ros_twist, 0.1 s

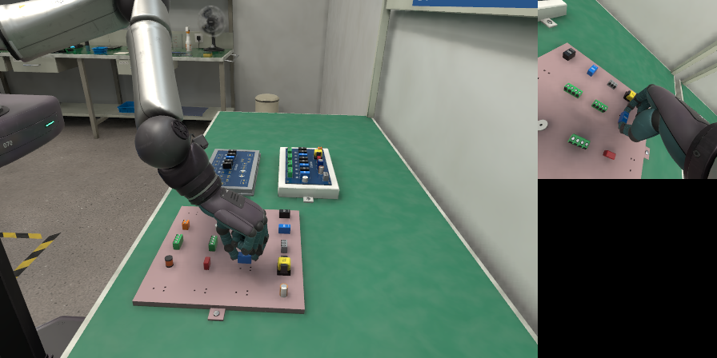R 583 -102 32, 0 0 -100, 100 0 0, 8, tips 15 31 124, 16 66 125, 6 43 65, -10 41 58, -21 40 52. Base. Camera 646 -589 422, -4 89 -45, 100 6 2

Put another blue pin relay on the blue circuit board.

twist: {linear: {x: -0.045, y: 0.184, z: 0.050}, angular: {x: 0.00, y: 0.00, z: 0.00}}
gripper: {position: 0.000}
thumb: {thumb_x: 0.000, thumb_y: 0.000, thumb_z: 0.000}
index: {index_x: 0.000, index_y: 0.000, index_z: 0.000}
middle: {middle_x: 0.000, middle_y: 0.000, middle_z: 0.000}
ring: {ring_x: 0.000, ring_y: 0.000, ring_z: 0.000}
little: {little_x: 0.000, little_y: 0.000, little_z: 0.000}
cmd_vel: {linear: {x: 0.000, y: 0.000}, angular: {z: 0.00}}
